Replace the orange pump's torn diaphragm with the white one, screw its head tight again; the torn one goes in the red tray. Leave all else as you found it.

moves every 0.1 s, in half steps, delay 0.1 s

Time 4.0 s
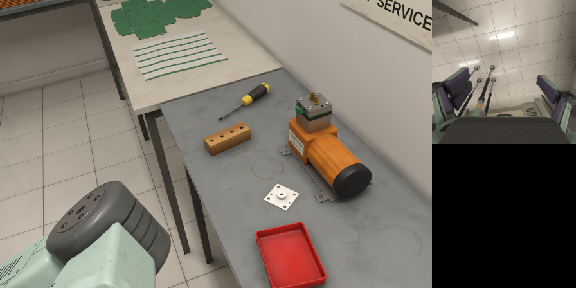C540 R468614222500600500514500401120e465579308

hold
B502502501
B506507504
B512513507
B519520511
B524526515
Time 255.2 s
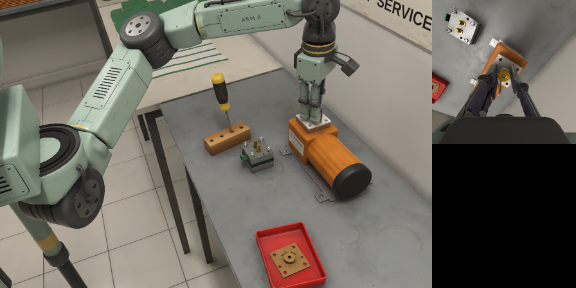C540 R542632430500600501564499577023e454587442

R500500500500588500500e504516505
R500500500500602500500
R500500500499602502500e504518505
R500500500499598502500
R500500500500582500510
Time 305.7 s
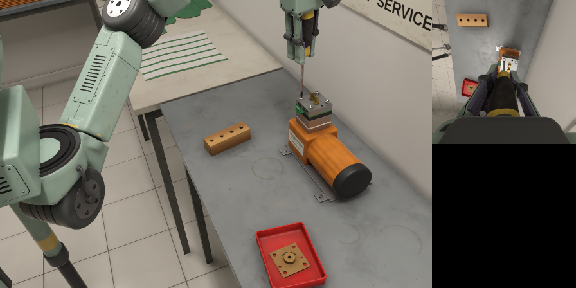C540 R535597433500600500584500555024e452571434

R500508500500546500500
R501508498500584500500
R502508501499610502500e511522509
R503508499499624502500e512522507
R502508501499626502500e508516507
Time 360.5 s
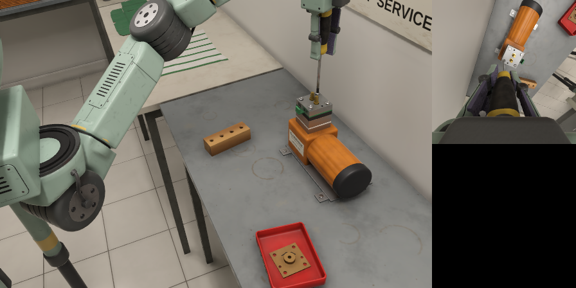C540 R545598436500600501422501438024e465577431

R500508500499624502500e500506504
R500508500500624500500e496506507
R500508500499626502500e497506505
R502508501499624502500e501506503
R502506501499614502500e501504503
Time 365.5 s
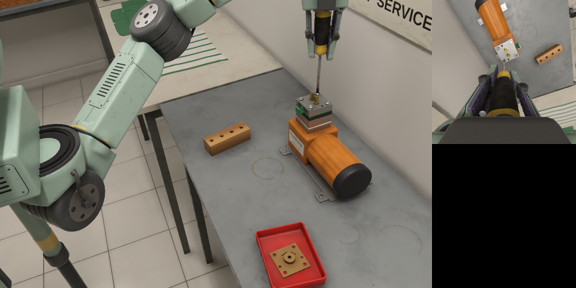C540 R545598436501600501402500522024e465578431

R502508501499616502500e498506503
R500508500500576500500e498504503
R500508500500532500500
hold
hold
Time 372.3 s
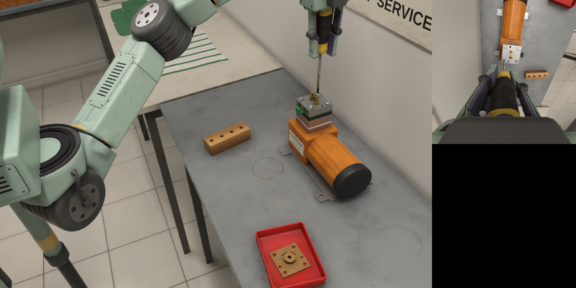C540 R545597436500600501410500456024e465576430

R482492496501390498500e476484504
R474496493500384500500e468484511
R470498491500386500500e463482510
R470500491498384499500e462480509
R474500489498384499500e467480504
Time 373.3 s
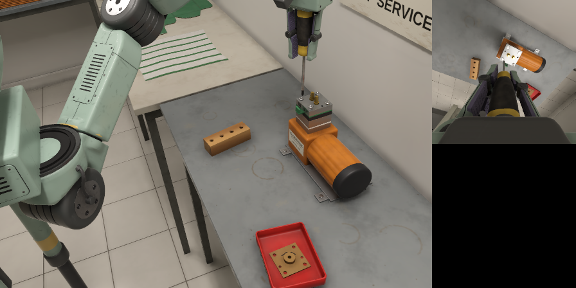C540 R536595431500600500577500437024e452569432

R512500472500384500500e513500494
R512500472500386500500e513500494
R509502477498384499500e508500495
R507504485498390499500e504500498
R504504493500430500500e503500499
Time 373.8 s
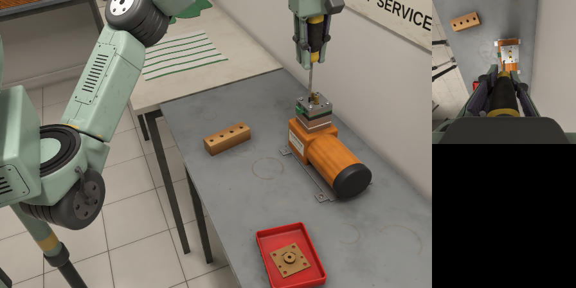C540 R538595424501600500594500535024e455569431

R501502498500476500500
R500500500500496500500
hold
hold
hold
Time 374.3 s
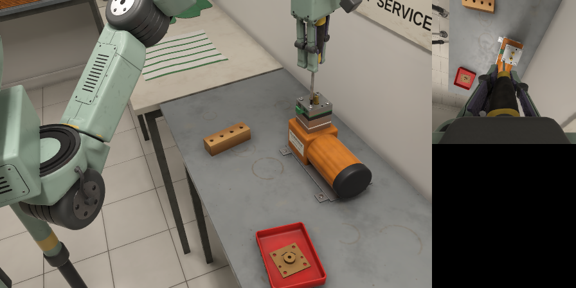C540 R539596423501600500578500562024e455569431

R500508500
R498516499500504500500e503520514
R500514500500524500500e510532518
R500508500500552500500e512528514
R502508501499586502500e513526510
R502508501499610502500e509520508
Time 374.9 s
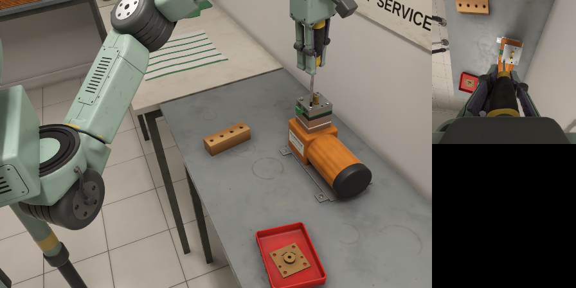C540 R539597423501600500588499547024e457573433

R502508501499618502500e509516505
R500508500499622502500e509518505
R500508500499624502500e511518505
R502508501499626502500e505512503
R502508501499626502500e503506502
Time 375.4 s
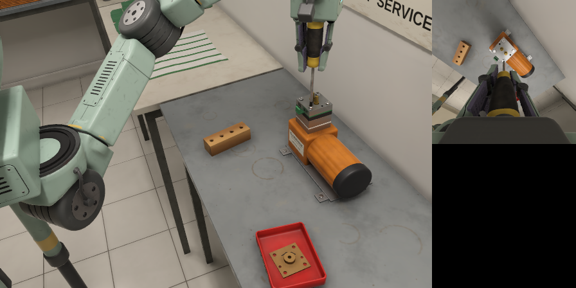C540 R539597423500600500585500447024e459577434

R500508500499624502500e502502501
R500508500499622502500e499502502
R500508500499622502500e499502502
R500508500499624502500e499504502
R500508500499624502500e502504501
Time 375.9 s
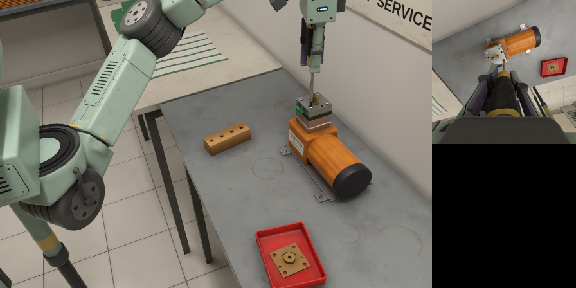C540 R539597423500600500488500401024e459577434

R502508501499622502500e502504501
R502508501499624502500e501504503
R500508500499624502500e498504503
R500508500500624500500e497506505
R500508500500622500500e497506505
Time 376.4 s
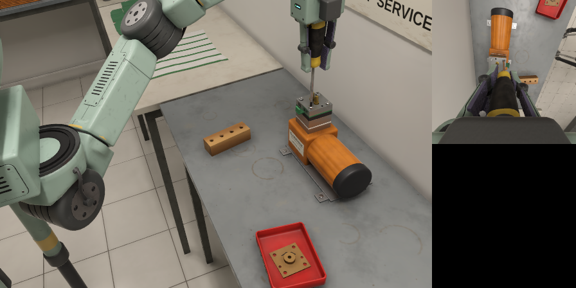C540 R539597423500600501405500468024e460577434

R502508501499622502500e500506504
R502508501499626502500e501506503
R502506501499612502500e499504502
R502498501
R502488501500500500500e498484492
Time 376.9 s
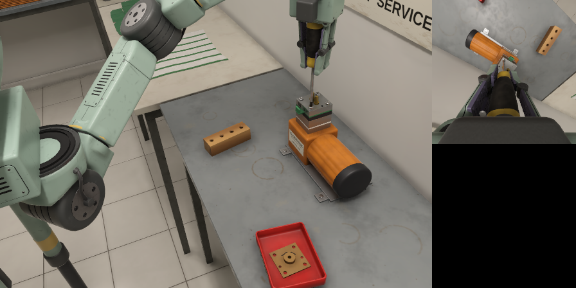C540 R539597423501600501427500568024e459578435

R500486500500438500500e493476489
R498492499501400498500e489476491
R499498502501384498500e488478493
R500500500500378500500e490476489
R500498500500378500500
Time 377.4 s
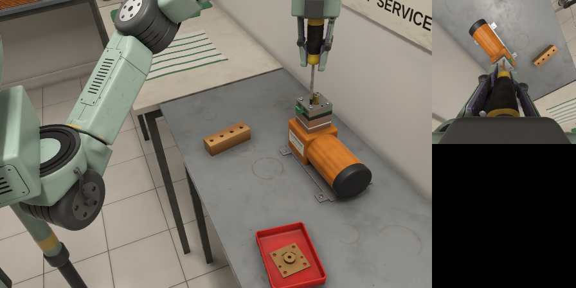C540 R539596423500600501402500521024e458573433

R500500500500380500500
R500500500500380500500e501500498
R500500500500376500500
R501500498501378498500e500500500
R500500500501376498500
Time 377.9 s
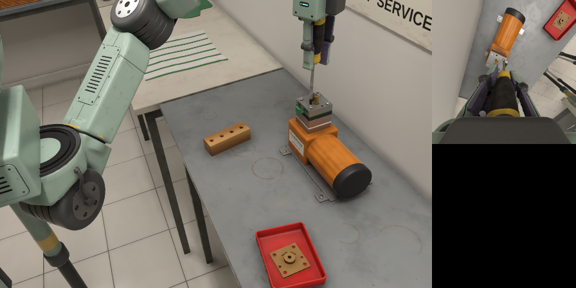C540 R539596423499600500438500421024e457570431

R500500500500380500500e502502501
R500498500500380500500e503506502
R500500500500378500500
R500500500500376500500e497500501
R500500500500378500500
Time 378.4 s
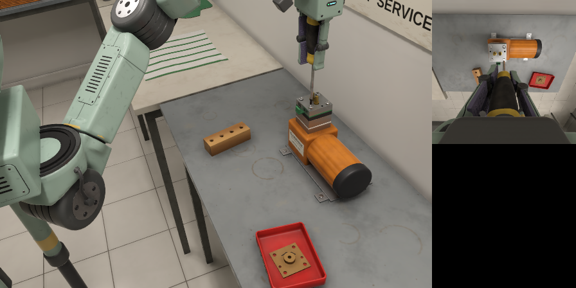C540 R539596423499600500545500411024e457570431

R500500500500380500500e498504503
R500500500501378498500
R500500500501376498500e498506503
R497498501500380500500
R500500500500384500500e502508504
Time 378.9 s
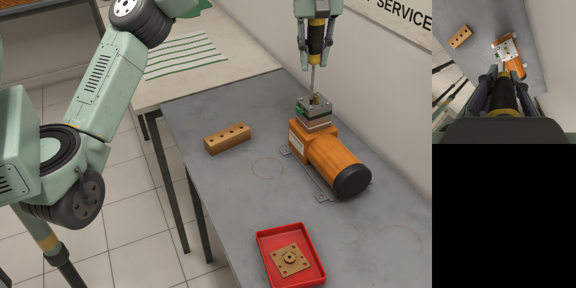C540 R539596423500600500600500501024e456570431

R500510500500412500500
R500520500500452500500
R499514502500502500500
R500508500500546500500
R502508501499586502500e510520506
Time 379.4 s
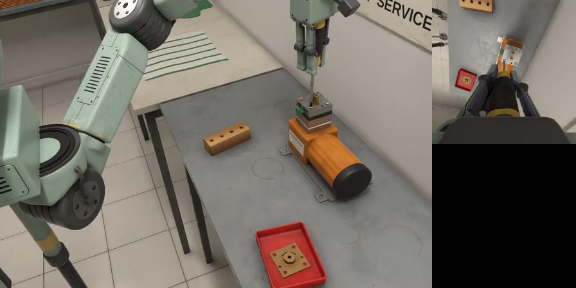C540 R539597423501600500582499557024e456572433

R502508501499610502500e514522508
R500508500499622502500e510518506
R500508500499624502500e509516505
R500508500499626502500e511520505
R502508501501624503500e510516503
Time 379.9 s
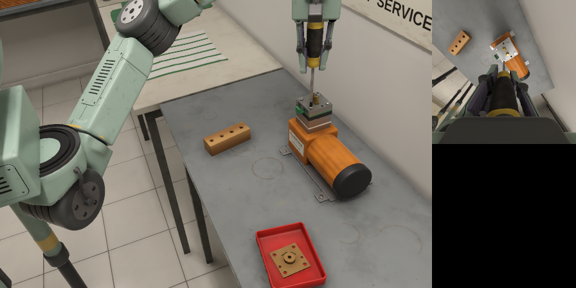C540 R539597423501600499594499466024e458576434

R502508501501626503500e506508501
R502508501499626502500e502502501
R500508500499626502500e499502502
R500508500500626500500e499502502
R500508500499628502500e499504502
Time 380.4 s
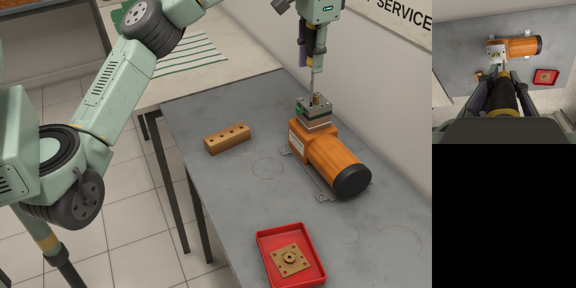C540 R539597423500600500512500401024e460577434

R502508501499626502500e502504501
R502508501501624503500e502504501
R500508500500626500500e498502503
R500508500500626500500e500504504
R502508501499626502500e498506503
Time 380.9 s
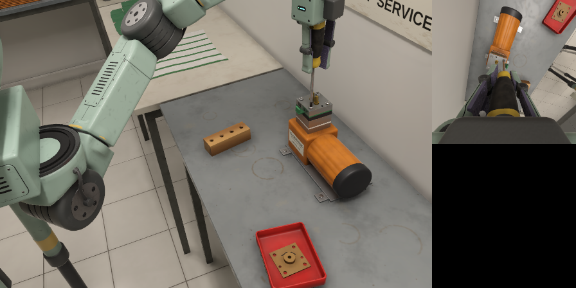C540 R539597423500600501416500446024e459577434

R502508501499626502500e501506503
R502508501499624502500e500506504
R500508500499624502500e500506504
R500508500499618502500e500506504
R500508500499574502500e499506502
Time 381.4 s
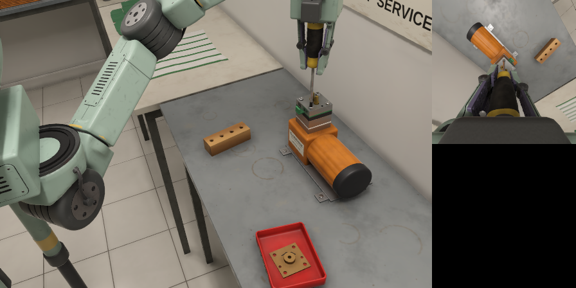C540 R539598423501600501416500554024e459578435

R502508501499530502500
hold
hold
R500498500500488500500
R500488500500468500500e498482492
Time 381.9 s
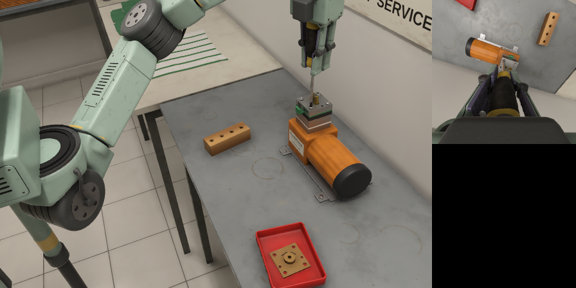C540 R539598423501600501437500578024e459578435

R500486500500432500500e496474488
R500492500500400500500e493474489
R500498500500384500500e490478489
R500500500500378500500
R500500500500380500500e490476489
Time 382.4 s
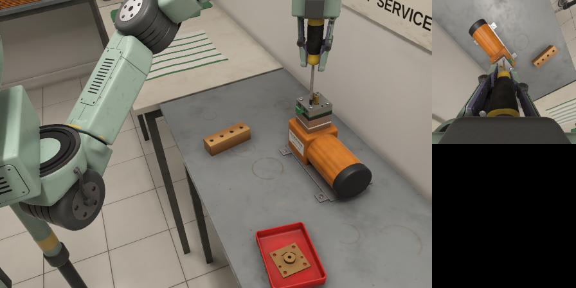C540 R539596423500600501402500520024e458573432

R500500500500380500500e496488495
R500498500501378498500
R500500500500378500500e503502499
R500500500500378500500
R501500498500380500500e501498498
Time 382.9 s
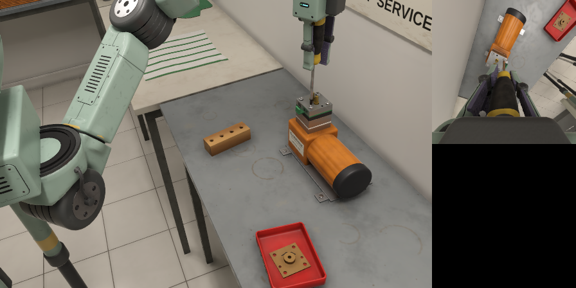C540 R539596423499600500439500420024e457570431

R500500500500378500500e502502501
R500500500500378500500
R500500500500378500500e501504503
R500498500500376500500
R500500500500380500500e498502503
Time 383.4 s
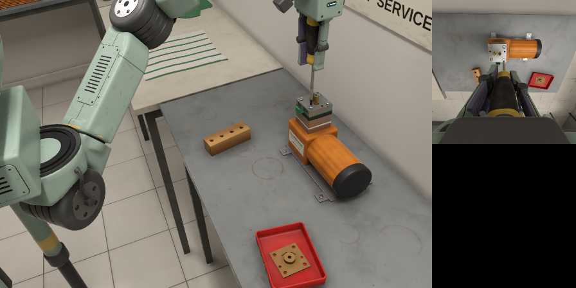C540 R539596423499600499545500411024e457570431

R499500502500378500500
R499500502500376500500e498504503
R500498500500378500500
R500500500500380500500e501504503
R500500500502382501500
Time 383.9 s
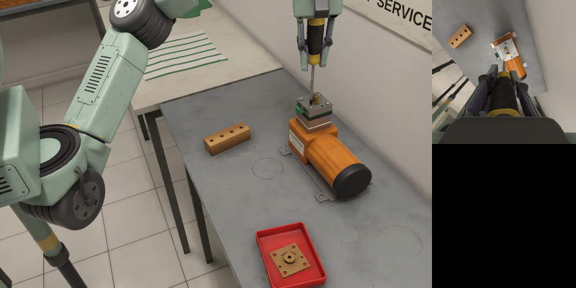C540 R539596423500600499600500501024e456570431

R500510500500414500500
R500518500501454498500
R499514502501504498500
R500508500500546500500
R502508501501584503500
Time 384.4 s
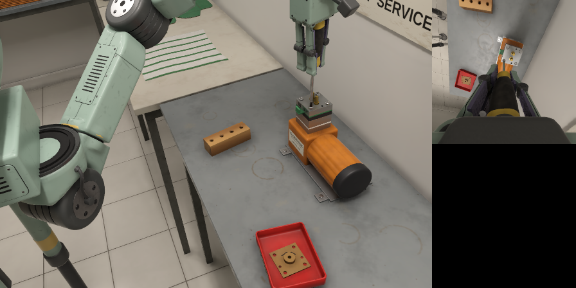C540 R539598423502600500582499557024e455570432

R502508501501610503500e514524508
R502508501499622502500e514524508
R502508501499622502500e508518507
R502508501499624502500e509516505
R502508501500624500500e510518506
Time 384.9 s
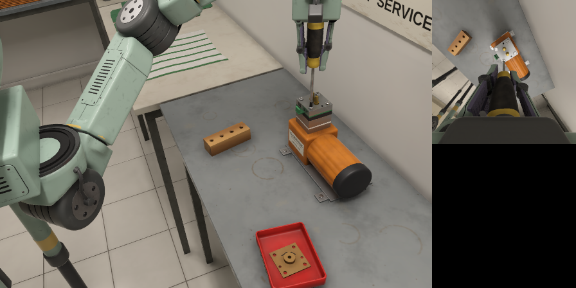C540 R539598423500600499594500466024e458575434

R500508500500626500500e509516505
R502508501500624500500e503508502
R502508501499626502500e502504501
R502508501501626503500e503502499
R500508500500624500500e501502503
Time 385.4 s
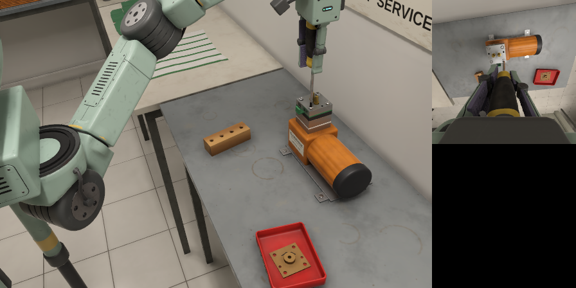C540 R539598423499600500511500401024e460577434

R500508500500624500500e498504503
R500508500499624502500e499504502
R502508501499624502500e501504503
R500508500499624502500e500504504
R500508500500624500500e497504505
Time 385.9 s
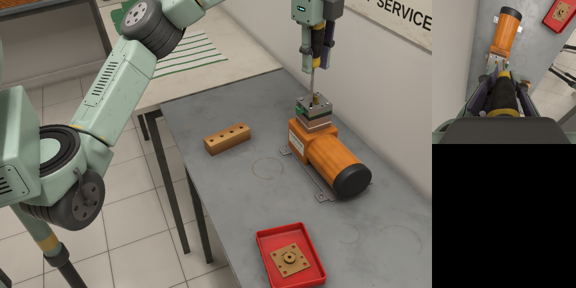C540 R539598423500600501415500447024e460577434

R500508500500626500500e500506504
R502508501499628502500e501506503
R502508501501624503500e501506503
R502506501499616502500e501504503
R500498500499564502500
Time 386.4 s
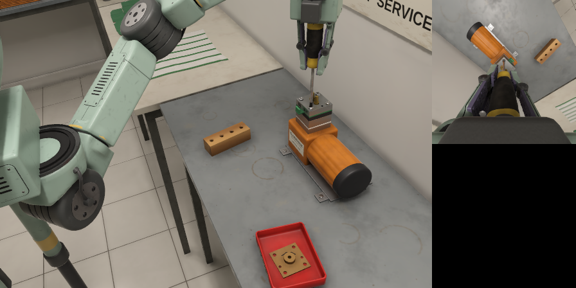C540 R539598423501600501415500552024e459578435

R500488500499500502500e499484490
R500486500500440500500e494476487
R500492500501400498500e490474489
R500498500501382498500e489478491
R500500500500380500500
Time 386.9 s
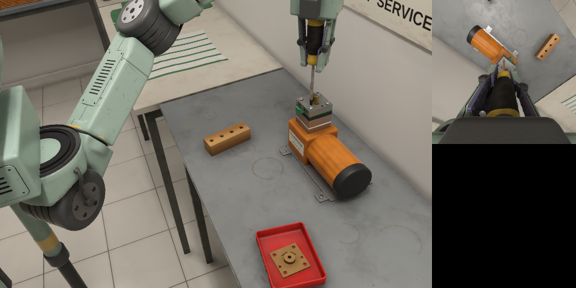C540 R539596423500600501409500541024e458574433

R500498500500380500500
R500498500500380500500
R500500500500380500500
R501500498500378500500
R500500500500378500500e500498500
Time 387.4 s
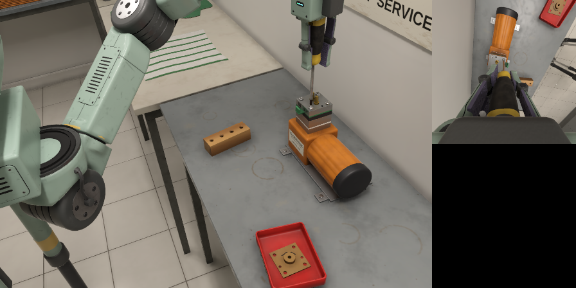C540 R539596423499600501423500436024e457571431

R500500500501378498500e500504504
R500500500501376498500
R500500500500376500500e500502500
R500500500500378500500
R500500500500376500500e501506503
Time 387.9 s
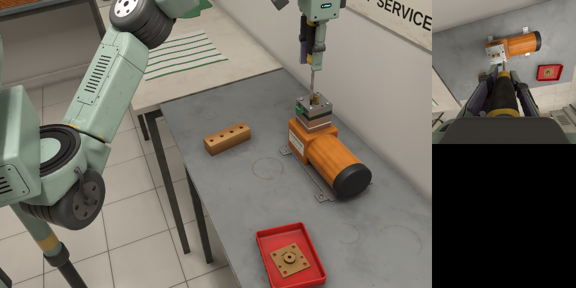C540 R539596423499600500523500403024e457570431

R500498500500380500500
R500500500500378500500e498502503
R499500502500376500500
R499500502501376498500e497504505
R500500500501376498500
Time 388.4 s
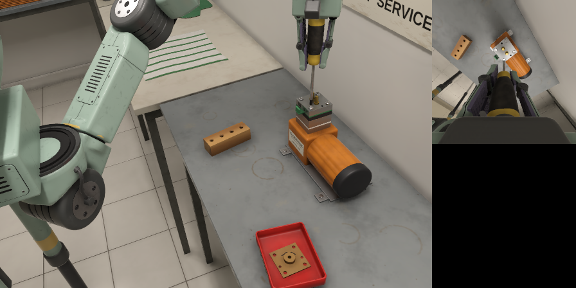C540 R539596423500600499598500479024e456570431

R500500500500384500500e501506503
R500498500500428500500
R500500500
R500500500500496500500
hold
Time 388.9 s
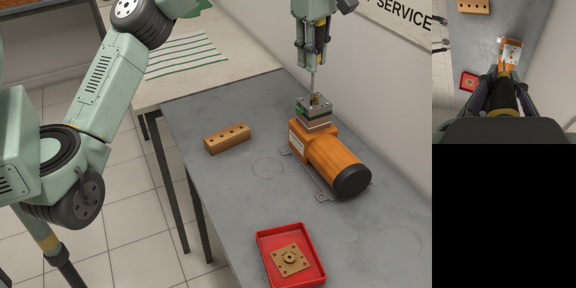C540 R539596423500600500585500553024e456571432

R500500500500498500500
R500510500500488500500
R498518499500482500500
R500514500500508500500
R500508500500546500500
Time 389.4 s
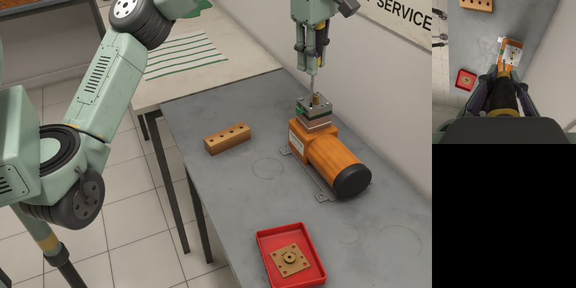C540 R539598423501600500580499559024e456571433

R502508501499584502500
R502508501499610502500e513528510
R502508501499624502500e511528509
R500508500500624500500e511524509
R500508500500624500500e510518506
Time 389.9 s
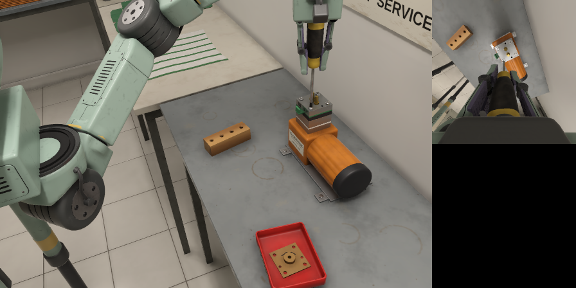C540 R539598423500600499597500477024e458576434

R502508501499624502500e503510502
R502508501499622502500e503502499
R502508501500624500500e500500500
R500508500500626500500e502500501
R500508500502624501500e502502501
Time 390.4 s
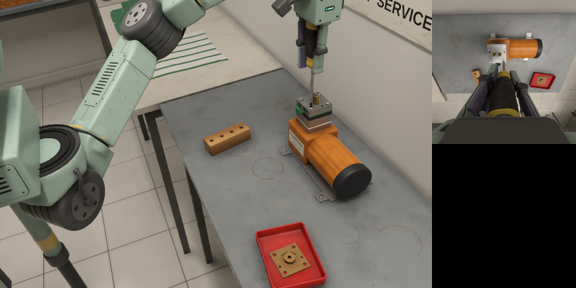C540 R539598423500600499522499403024e459578435

R500508500502626501500e502502501
R502508501499626502500e502502501
R502508501499624502500e501502503
R500508500499624502500e501504503
R500508500500626500500e498504503
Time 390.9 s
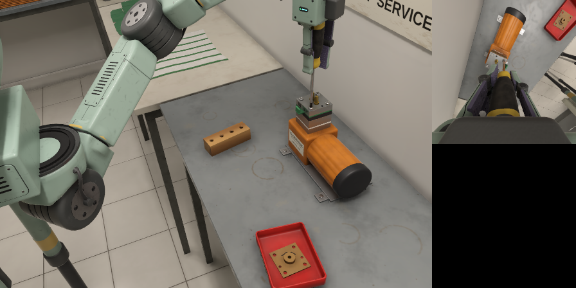C540 R539598423500600501421500438024e460577435

R500508500499622502500e498506503
R502508501499626502500e501506503
R502508501499626502500e501506503
R500508500499624502500e500506504
R500506500500614500500e500504504
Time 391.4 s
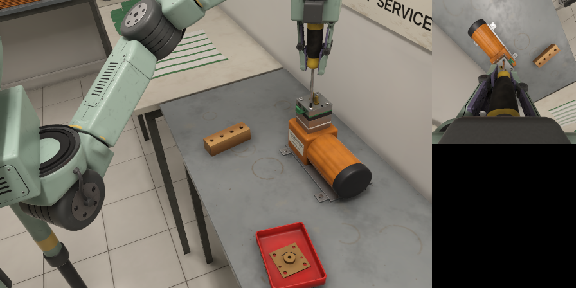C540 R539598423501600501410500544024e459578435

R500496500500560500500
R502488501499498502500e501486491
R500486500500438500500e497474486
R499492497500398500500e491474488
R500498500500382500500e490478489
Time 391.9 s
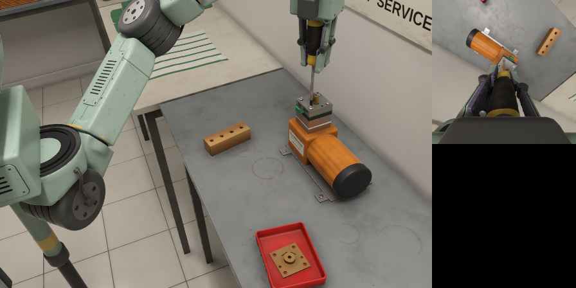C540 R539596423501600501414500551024e459576434

R502500501500378500500
R500500500500378500500e490476489
R500500500500378500500e494484494
R500498500500378500500
R500500500500376500500
